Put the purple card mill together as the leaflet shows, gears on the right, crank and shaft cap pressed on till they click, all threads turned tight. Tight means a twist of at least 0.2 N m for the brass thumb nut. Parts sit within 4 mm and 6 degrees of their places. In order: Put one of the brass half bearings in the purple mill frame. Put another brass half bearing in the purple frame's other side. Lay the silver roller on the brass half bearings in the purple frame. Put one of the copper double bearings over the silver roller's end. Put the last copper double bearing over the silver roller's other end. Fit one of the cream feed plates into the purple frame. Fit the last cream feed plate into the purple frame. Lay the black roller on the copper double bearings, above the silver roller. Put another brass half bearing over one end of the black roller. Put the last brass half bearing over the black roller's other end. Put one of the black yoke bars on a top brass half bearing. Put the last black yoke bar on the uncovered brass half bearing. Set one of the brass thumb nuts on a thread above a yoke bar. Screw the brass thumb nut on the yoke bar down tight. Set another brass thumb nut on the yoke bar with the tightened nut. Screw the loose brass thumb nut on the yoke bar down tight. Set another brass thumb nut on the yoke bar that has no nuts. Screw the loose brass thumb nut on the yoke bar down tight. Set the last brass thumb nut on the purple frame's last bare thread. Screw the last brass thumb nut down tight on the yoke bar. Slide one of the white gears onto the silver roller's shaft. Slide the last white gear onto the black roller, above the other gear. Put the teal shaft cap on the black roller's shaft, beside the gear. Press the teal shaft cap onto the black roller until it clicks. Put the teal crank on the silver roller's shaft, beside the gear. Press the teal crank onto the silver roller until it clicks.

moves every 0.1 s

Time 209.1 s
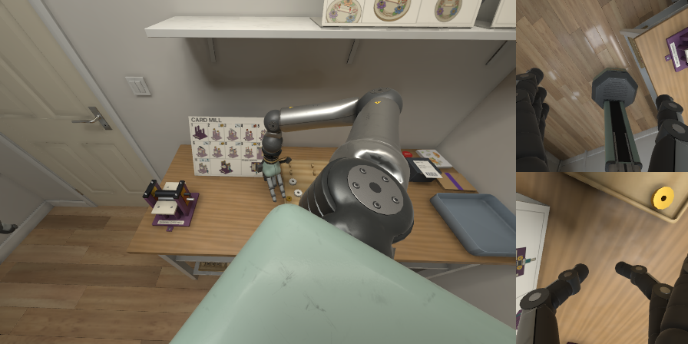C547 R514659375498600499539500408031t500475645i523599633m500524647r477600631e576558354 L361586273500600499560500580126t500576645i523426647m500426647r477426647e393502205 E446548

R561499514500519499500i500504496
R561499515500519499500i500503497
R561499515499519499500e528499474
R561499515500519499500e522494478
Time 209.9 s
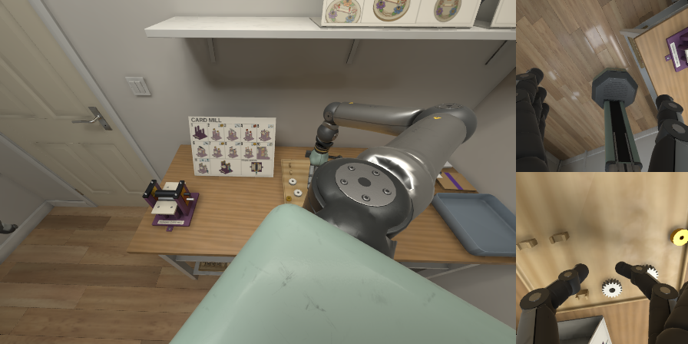C547 R567659389498600498481497402031t500475645i523602629m500524647r477600631e600557332 L360586273500600499560500580126t500576645i523426647m500426647r477426647e392503205 E446548

R561499515500519499500
R561498515500519499500
R561498514500519499500
R561499514500519499500
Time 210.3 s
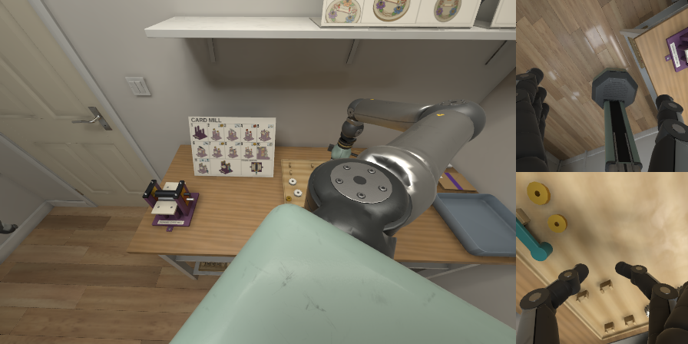C547 R594659396498600497453497412031t500475645i523603629m500524647r477600631e601555330 L360586273500600499560500580126t500576645i523426647m500426647r477426647e392503205 E446548

R560499514500519499500
R556499513500517499500
R545499511500514499500
R532498507500510500500
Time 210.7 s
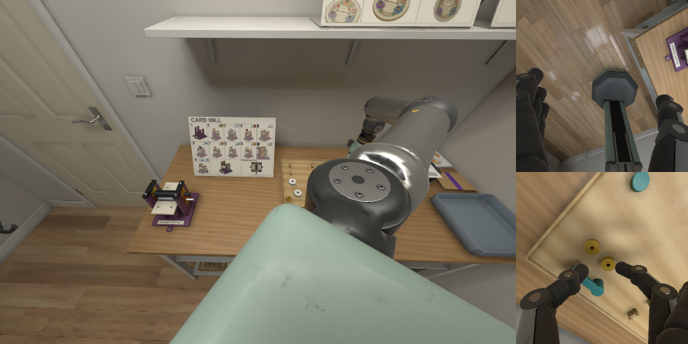C547 R616659401497600497433496426031t500475645i523603629m500524647r477600631e595556338 L360586273500600499560500580126t500576645i523426647m500426647r477426647e392503205 E446548

R517498503501505500500
hold
R500499498500500499500
hold
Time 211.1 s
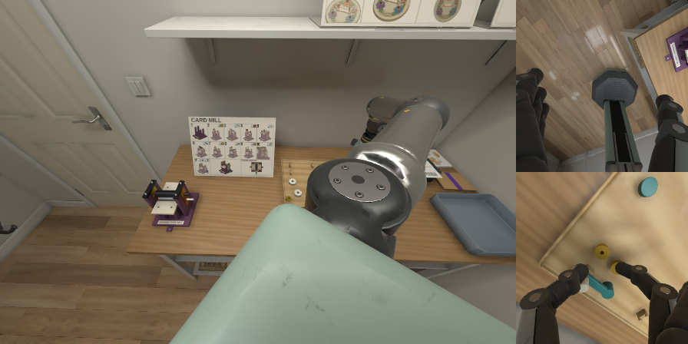C547 R619659402498600497431496427031t500475645i523603629m500524647r477600631e593557340 L360586273500600500560500580126t500576645i523426647m500426647r477426647e392503205 E446548

R500499498
hold
hold
hold
R499499498
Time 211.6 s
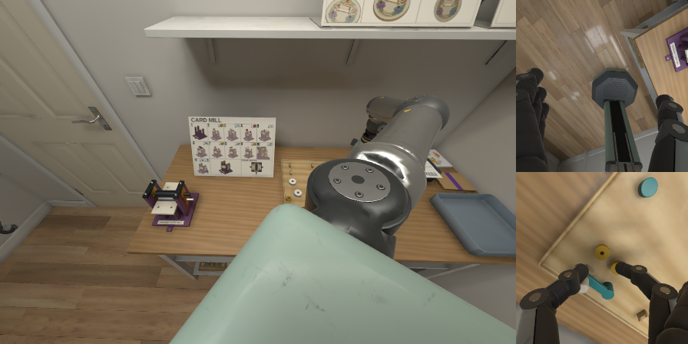C547 R619659402498600497431496427031t500475645i523603629m500524647r477600631e593557340 L360586273500600499560500580126t500576645i523426647m500426647r477426647e392503205 E446548

hold
hold
hold
R499507498501497500500t500497500m500503500
R498516498501495500500
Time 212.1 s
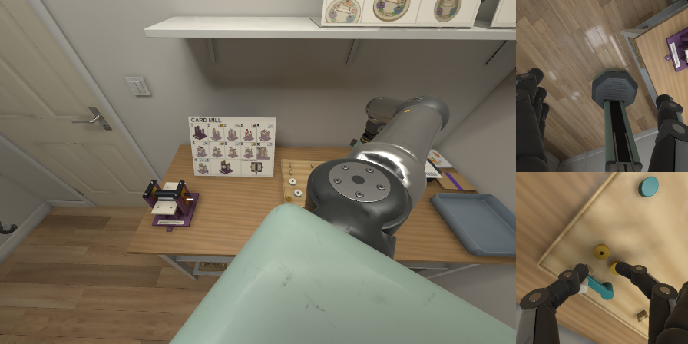C547 R618661402498600497433497426032t500474645i523603629m500524647r477601631e593557340 L360586273500600499560500580126t500576645i523426647m500426647r477426647e392503205 E446548

R497517498500495500500
R498515499500496500500
R500513499
R500511499
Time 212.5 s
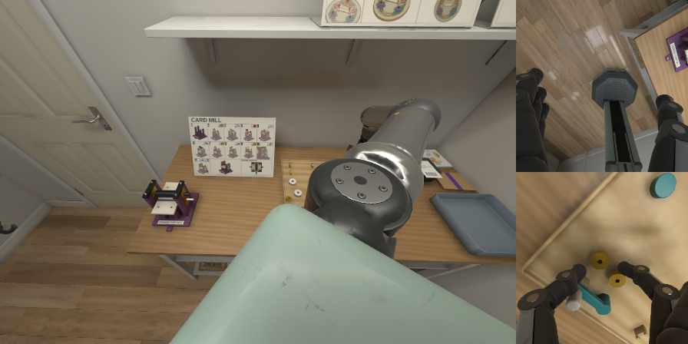C547 R618668402498600497437497423037t500472645i523603629m500526647r477601631e591559342 L360586273500600499560500580126t500576645i523426647m500426647r477426647e392503205 E446548

R500510499501500500500
R500510498
hold
hold
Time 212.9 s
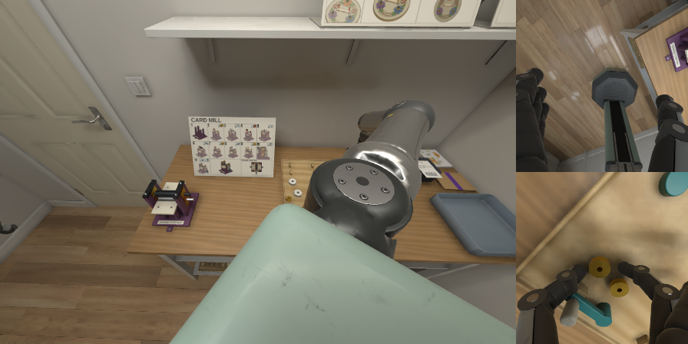C547 R617673402498600498437497423037t500472645i523603629m500526647r477601631e590561343 L360586273500600499560500580126t500576645i523426647m500426647r477426647e392503205 E446548

R500499498
hold
hold
Rt500502500m500498500r500502498
Rt500505500m500495500
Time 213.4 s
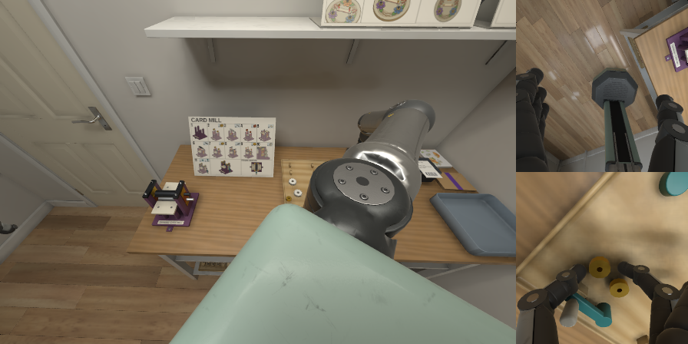C547 R617673402498600498437497423036t500472645i523603629m500526647r477600631e590561343 L360586273500600499560500580126t500576645i523426647m500426647r477426647e392503205 E446548

hold
Rt500505500m500495500
Rt500505500m500495500e498496504
Rt500505500m500495500
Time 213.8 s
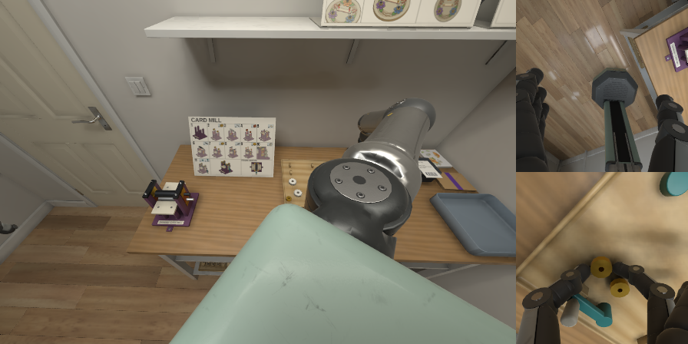C547 R618673402498600498437497423024t500478645i523603629m500520647r477600632e589560343 L360586273500600499560500580126t500576645i523426647m500426647r477426647e392503205 E446548

R500498498t500505500m500495500
Rt500501500m500499500
Rt500505498i500498502m500490496r500502498
Rt500511496i500495504m500481492r500499501
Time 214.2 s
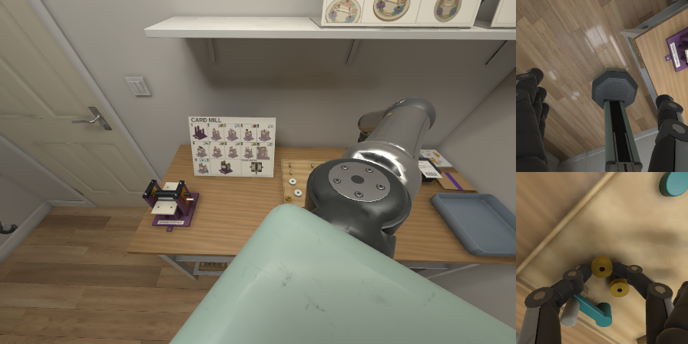C547 R618673402498600498437497423021t500479645i523602630m500518646r477599632e589559343 L360586273500600499560500580126t500576645i523426647m500426647r477426647e392503205 E446548

Rt500516494i500494505m500475489r500495504
Ri500494505m500477490r500493505
R500497498t500516493i500494505r500493505
R499487498i500494505r500493505
